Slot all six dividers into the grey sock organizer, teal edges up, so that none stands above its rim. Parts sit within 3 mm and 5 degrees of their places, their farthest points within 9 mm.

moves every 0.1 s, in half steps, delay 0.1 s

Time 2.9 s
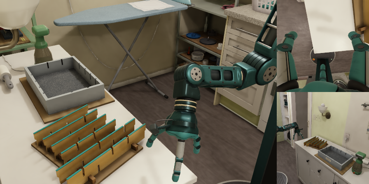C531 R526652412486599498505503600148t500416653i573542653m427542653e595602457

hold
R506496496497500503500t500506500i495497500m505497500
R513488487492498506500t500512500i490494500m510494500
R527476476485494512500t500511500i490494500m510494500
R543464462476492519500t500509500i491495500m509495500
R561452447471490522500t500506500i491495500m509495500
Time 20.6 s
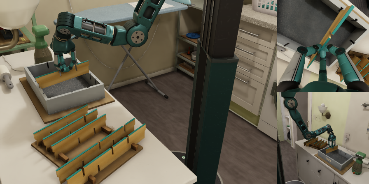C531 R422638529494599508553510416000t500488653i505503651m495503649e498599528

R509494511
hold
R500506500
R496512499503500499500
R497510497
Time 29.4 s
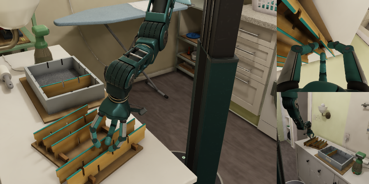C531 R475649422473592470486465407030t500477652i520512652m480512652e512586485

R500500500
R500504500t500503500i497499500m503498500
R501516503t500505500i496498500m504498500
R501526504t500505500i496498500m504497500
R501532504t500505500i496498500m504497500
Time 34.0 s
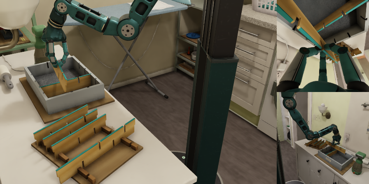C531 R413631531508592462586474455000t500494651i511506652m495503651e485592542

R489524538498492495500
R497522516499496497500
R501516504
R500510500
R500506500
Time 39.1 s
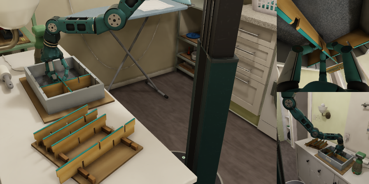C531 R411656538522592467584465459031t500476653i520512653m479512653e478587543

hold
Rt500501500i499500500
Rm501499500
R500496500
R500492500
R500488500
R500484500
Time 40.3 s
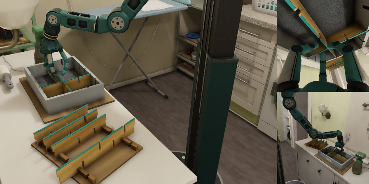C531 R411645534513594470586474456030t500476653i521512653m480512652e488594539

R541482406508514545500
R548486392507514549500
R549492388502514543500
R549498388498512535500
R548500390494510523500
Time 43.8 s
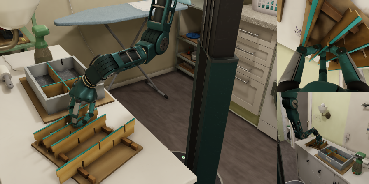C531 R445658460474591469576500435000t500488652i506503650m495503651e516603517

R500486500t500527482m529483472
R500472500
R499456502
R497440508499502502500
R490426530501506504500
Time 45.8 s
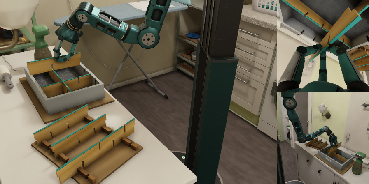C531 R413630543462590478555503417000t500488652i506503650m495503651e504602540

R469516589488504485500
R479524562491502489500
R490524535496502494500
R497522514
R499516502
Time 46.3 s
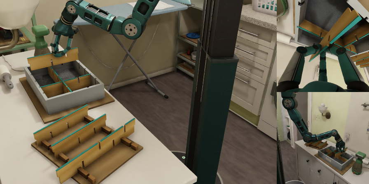C531 R407636561471591470553490416000t500488652i506503650m495503651e495598547

R500510500
hold
R500502500
hold
hold
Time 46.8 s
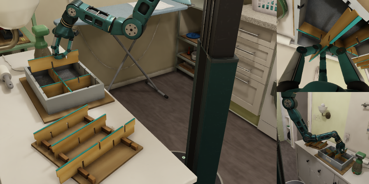C531 R407638562470591471553490416000t500488652i506503650m495503651e496598547

hold
R500502500501500503500
R500508500501500504500
R500512500
R501514503499500502500
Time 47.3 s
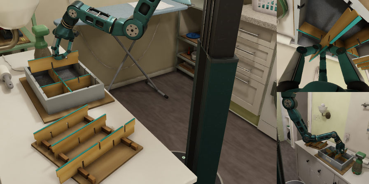C531 R407639561469590471553492416000t500488652i506503650m495503651e497598547

R503510503
R504504501
R500504500
R498510499503500497500
R498520499
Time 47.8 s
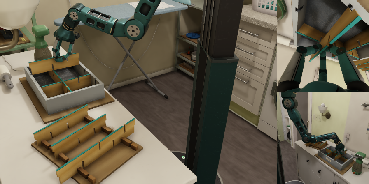C531 R407642562468590471553492416000t500488652i506503650m495503651e498599547

R499528497
R501528498501500498500i472484475
R500524500
R500518500
R500512500
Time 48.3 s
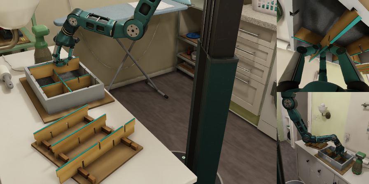C531 R407648562470591473553492416000t500488652i505503650m495503651e497599546

R500510500
R500508500
hold
hold
R500502500501502503500
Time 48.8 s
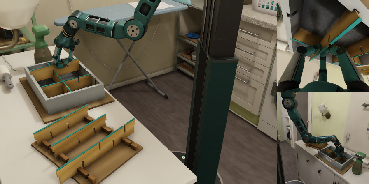C531 R407650562470591473553492416000t500488652i505503650m495503651e497599546

R501504498504502506500
R501508496506500506500
R499514496508500507500m529483473
R501522498507500504500
R499528497503500503500
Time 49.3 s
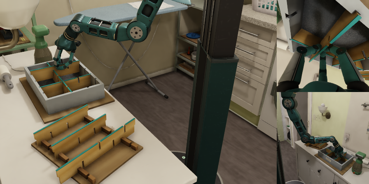C531 R407652561465591478553500415000t500488652i505503650m495503651e501600544

R498526499
R498520499
R498516499
R500514500
R502516501501500498500
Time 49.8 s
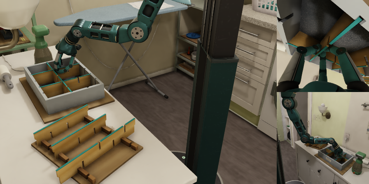C531 R407656561463591478553501415000t500488652i505503650m495503651e501600544

R500514500
R500508500
R503504499
R503502499
hold
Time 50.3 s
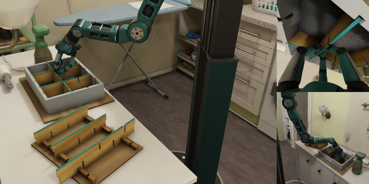C531 R406656561464591479553501415000t500488652i505503650m495503651e501601544

hold
Rt500515492i484491489m516491488
Rt500501500i499500500m501500500
R500504500t500499500i501500500m499500500
Rt500499500i501501500m499501500
Rt500499499i501501499m499501499
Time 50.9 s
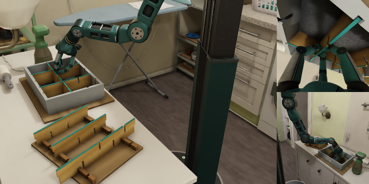C531 R407656561464591479553501415004t500485653i507504650m493504652e501601544

Rt500498499i502501499m499501499
Rt500491499i510506501m489506500
Rt500489500i514508502m485509501
Rt500493500i511506502m488507501
Rt500499500m493504501
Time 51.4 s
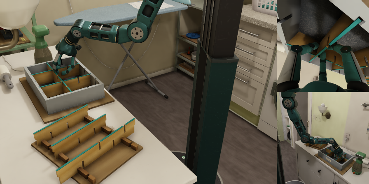C531 R407656561465591479553501415028t500475652i519511651m483510651e501601544

Rt500502500i501501501m495503502
R497498497m495503503
R497496497m494503503
R499492497
R499488497m494503502
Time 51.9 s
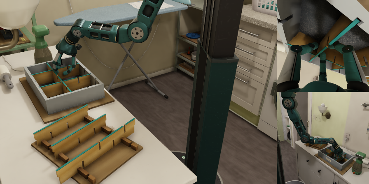C531 R407656561465591479553501415029t500477652i520512652m481511652e501601544

R497484497
R498470493500502500500
R500450487498504499500m495503501
R513448462496512501500m499500500
R526458424491524501500m502499499
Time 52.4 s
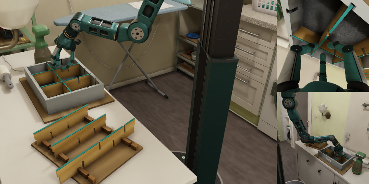C531 R407647559464591479550500414033t500477652i520512652m476514654e501601544

R536470396487534500500m504498499
R538480384483538500500
R539490380478538501500
R541496381477538500500
R540502383475536498500
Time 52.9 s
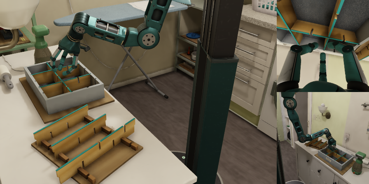C531 R418641526455587479516485403030t500477652i520512652m479512653e510604533

R540504383473534497500
R541504381470534496500
R541506381468534493500
R543508381465532492500
R543510381463532490500
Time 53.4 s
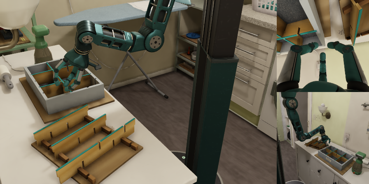C531 R428641497450582472487461409030t500477652i520512652m480512653e512604527

R542512383462530487500
R542512383462530487500
R547510383463530485500
R550504384465530479500
R552502385469530474500
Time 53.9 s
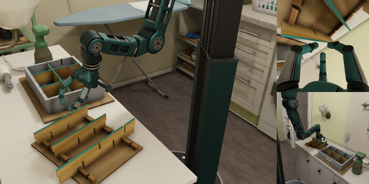C531 R442644462449576460454437438030t500477652i520512652m480512653e511602518

R554500385472532471500
R559502389478534465500
R566502394486534459500
R568504407496532456500
R565508427504526457500
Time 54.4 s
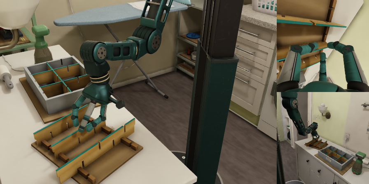C531 R459645434462585463420450467030t500477652i520512652m480512653e506595502

R550514454507518468500
R526522479504510482500
R508522494
hold
hold
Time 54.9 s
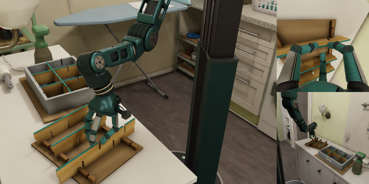C531 R466649428473591469410464473030t500477652i520512652m480512653e504590495

hold
hold
R500512500t500504501i496498500m505497500
R500526500
R500530500t500504500i496497500
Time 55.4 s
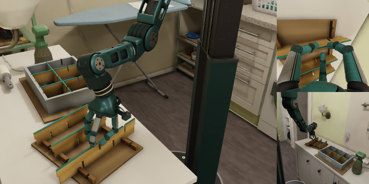C531 R466652428473591469410464473024t500479653i518510653m483510653e504590495

R500528500t500506500i496497500m505497500
R500522500t500506500i496497500m505497500
R498514499t500505500i495497500m505497500
R500506500t500506500i495497500m505497500
R500502500t500506500i495497500m505497500
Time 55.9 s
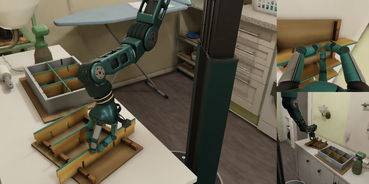C531 R466657428473591469411464473010t500487653i512507653m489507653e503590495

Rt500501500i495497500m501500500
Rt500499499i497498499
Rt500512494i487492491m516491490
Rt500522487i475486480m529483479
Rt500528482i469482471m537479468
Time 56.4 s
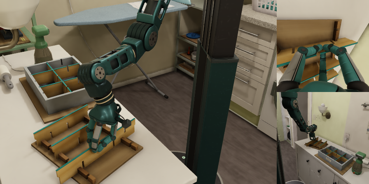C531 R466657428473591469410464473002t500492651i507504651m489506653e503590495

hold
Rt500524483i471483474
hold
R500496500
R500486500
R500474500
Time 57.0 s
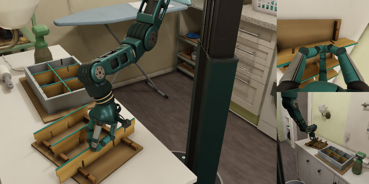C531 R466656428473591469410464473000t500494651i506503650m489506653e503590495

R499456502500502500500
R497442509496508501500
R486438529487524502500
R475440555478538501500
R468446580473548499500
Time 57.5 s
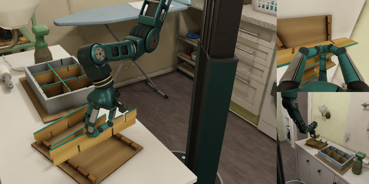C531 R464643432468589466408462487000t500494650i506503650m489506653e505593499

R462454597474552495500
R459468608480552491500
R455480612484550490500
R455490612488546492500
R455494612491544490500
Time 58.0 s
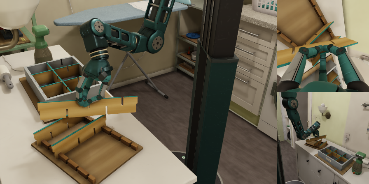C531 R451633463457584468414471541000t500494650i506503650m489506653e512603523

R457496612494544492500
R459498613496544492500
R459498613498544493500
R459496613499546496500
R459498613500546494500
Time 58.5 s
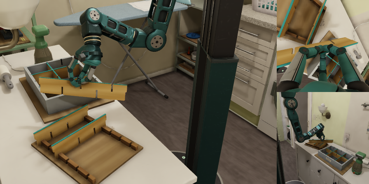C531 R441632491453586481433479572000t500494650i506503650m489506653e514605531

R459498613502546494500
R459496613506546496500
R461494613506546494500
R461496613509546492500
R462498612511544491500
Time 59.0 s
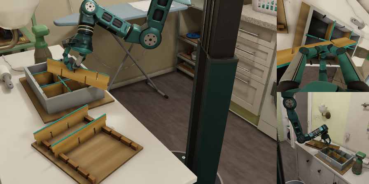C531 R430632523455589504469480593000t500494650i506503650m489506653e512604537

R464498612511542491500
R467500607514538490500
R476508589511530491500
R482516564509522492500
R490520537508512496500
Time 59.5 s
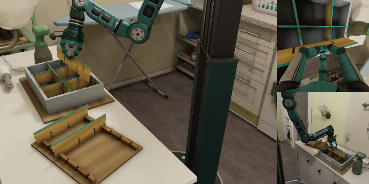C531 R422633552468591527500472596000t500494650i506503650m489506653e501601542

R497520516504506499500
R501516503
R500510500
hold
hold
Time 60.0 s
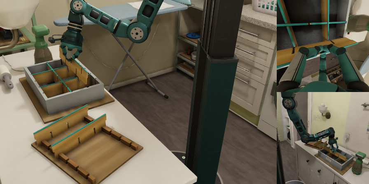C531 R421637556471591530504469595000t500494650i506503650m489506653e500600543

hold
hold
R501504498504500495500
R501508498507500492500
R499512497506500496500
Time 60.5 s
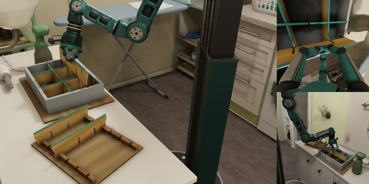C531 R421638555473591533502467594000t500494650i506503650m489506653e499600543

R500514500
R503510499
R503504499
R501506498498500499500
R500512500
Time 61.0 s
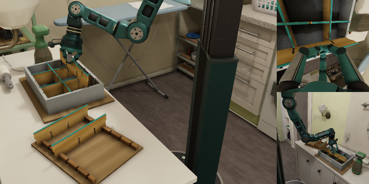C531 R422641555474591533502466594000t500494650i506503650m489506653e500600542

R499520502498500499500
R500528500
R500528500
R500524500
R500518500
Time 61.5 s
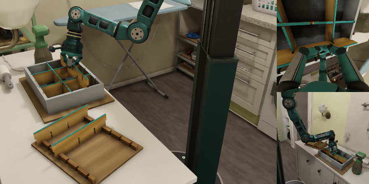C531 R421646556474591533502467594000t500494650i506503650m489506653e500600543

R500512500
R500508500
R500508500
hold
hold
